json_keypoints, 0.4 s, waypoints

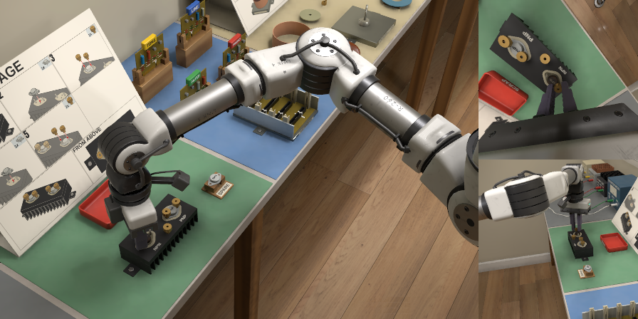R 702 324 63, 0 0 -100, -94 35 0, 15. Base. Camera 78 721 984, 49 -51 -71, -72 -70 1
{"arm": {"points": [702.4, 324.2, 183.3, 718.6, 318.4, 63.3, 686.1, 330.5, 63.3]}, "base": [0.0, 0.0, 0.000]}

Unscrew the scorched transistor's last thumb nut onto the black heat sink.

{"arm": {"points": [702.6, 324.2, 183.4, 710.7, 329.8, 63.3, 693.9, 319.0, 63.4]}}
